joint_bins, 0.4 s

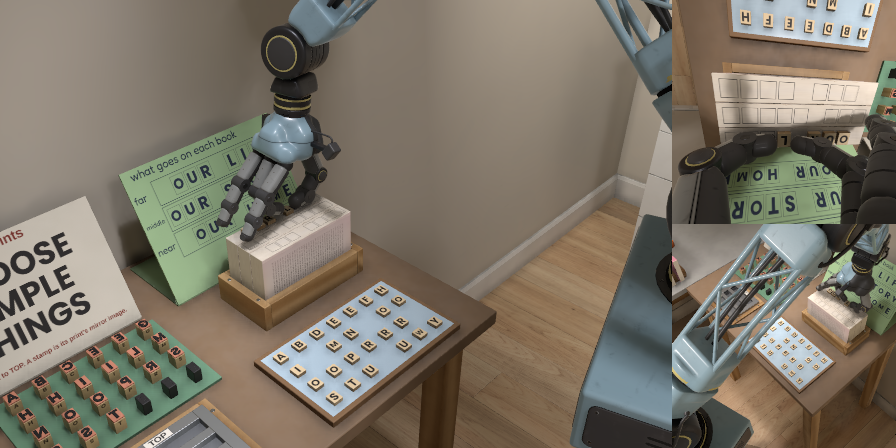R joints 33 44 27 101 -16 39 -74, 728 -119 915, 4 14 -99, 28 95 15, 15, tips 0 -20 157, 30 110 168, 0 18 160, -30 110 168. Torso joints 533. Camera 131 787 1608, 40 -73 -56, -88 -47 -2

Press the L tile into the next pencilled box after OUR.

132 127 129 128 128 129 125 27 128 128 129 128 134 123 128 128 128 128 134 123 128
